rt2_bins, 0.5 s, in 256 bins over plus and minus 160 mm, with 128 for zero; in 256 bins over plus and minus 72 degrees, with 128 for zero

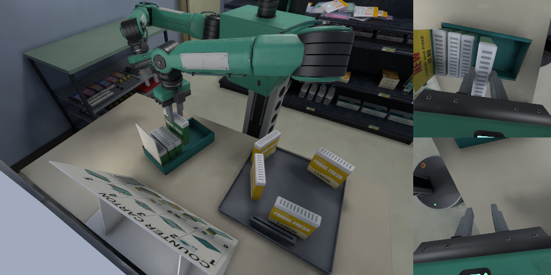R 454 -283 159, 4 35 -94, 100 -7 1, 34. L 548 -14 169, 3 0 -100, -100 7 -3, 28. Base. Camera 874 440 617, -51 -48 -71, -68 73 -1

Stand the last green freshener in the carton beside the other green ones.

0 128 128 128 128 128 128 176 125 128 88 128 118 128 254 128 128 128
